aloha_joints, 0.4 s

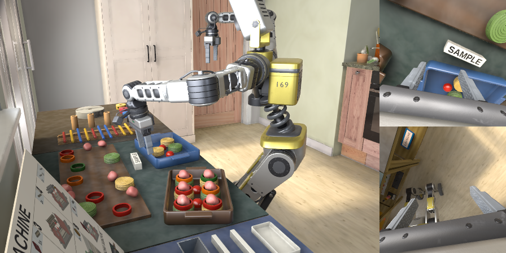R joints -10 128 28 110 -50 90 -147, 349 -308 311, 0 0 -100, 0 -100 0, 110. L joints 99 85 -106 106 -84 85 71, 352 413 79, -9 -11 -99, 79 -62 0, 69. Torso joints 347. Base. Camera -219 1364 502, 37 -88 -30, -92 -38 -2
[1.719, 1.484, -1.845, 1.842, -1.458, 1.490, 1.247, 0.63, -0.169, 2.230, 0.497, 1.919, -0.870, 1.574, -2.566, 1.00, 0.347, 0.000, 0.000, 0.000]

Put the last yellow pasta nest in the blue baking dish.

[1.684, 1.528, -1.804, 1.560, -1.471, 1.581, 0.608, 0.63, -0.169, 2.231, 0.497, 1.919, -0.871, 1.574, -2.566, 1.00, 0.347, 0.000, 0.000, 0.000]
